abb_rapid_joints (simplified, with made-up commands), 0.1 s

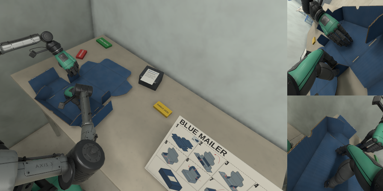R joints 47 28 -68 83 74 -49 -45, 455 6 15, 7 2 -100, 12 99 3, 96, tips 16 -12 122, 21 106 124, 5 107 125, -13 107 122, -28 105 102. L joints 48 22 -37 60 74 -76 -90, 566 134 65, 21 1 -98, 15 99 4, 0, tips 15 -39 124, 20 -52 126, 4 -51 125, -12 -49 122, -27 -49 110. Torso joints 318. Base. Camera 136 -512 775, 59 25 -76, 52 -84 13
T_ROB_R: MoveAbsJ [46.5,27.9,-68.1,82.8,73.7,-49.4,-44.7], v10, fine, tool0;
T_ROB_R: g_MoveTo 96.0;
T_ROB_R: Set_thumb [15.6,-12.1,122.2];
T_ROB_R: Set_index [21.0,105.9,124.1];
T_ROB_R: Set_middle [4.6,106.8,125.5];
T_ROB_R: Set_ring [-12.7,107.0,121.6];
T_ROB_R: Set_little [-28.1,104.6,102.1];
T_ROB_L: MoveAbsJ [47.9,22.1,-37.3,59.8,73.6,-76.1,-89.8], v10, fine, tool0;
T_ROB_L: g_MoveTo 0.0;
T_ROB_L: Set_thumb [15.0,-38.7,123.8];
T_ROB_L: Set_index [20.3,-52.4,125.6];
T_ROB_L: Set_middle [4.0,-51.5,124.5];
T_ROB_L: Set_ring [-12.3,-49.0,122.2];
T_ROB_L: Set_little [-27.4,-48.8,109.6];
Set_torso [318.1];
Set_base [0.0,0.0,0.0];

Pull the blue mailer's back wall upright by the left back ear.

T_ROB_R: MoveAbsJ [46.5,26.1,-69.2,79.5,73.0,-49.7,-45.0], v150, fine, tool0;
T_ROB_R: Set_thumb [16.1,-7.1,123.1];
T_ROB_R: Set_index [21.3,106.0,123.6];
T_ROB_R: Set_middle [1.2,112.8,125.5];
T_ROB_R: Set_ring [-12.8,106.9,121.7];
T_ROB_R: Set_little [-27.9,103.8,102.5];
T_ROB_L: MoveAbsJ [39.9,27.2,-35.6,72.8,71.9,-69.3,-89.5], v600, fine, tool0;
T_ROB_L: g_MoveTo 0.2;
T_ROB_L: Set_thumb [16.9,-52.8,118.4];
T_ROB_L: Set_index [19.8,-41.9,121.5];
T_ROB_L: Set_middle [4.2,-49.9,123.0];
T_ROB_L: Set_ring [-11.9,-45.4,120.1];
T_ROB_L: Set_little [-27.3,-48.7,109.6];
Set_base [0.1,0.0,0.0];
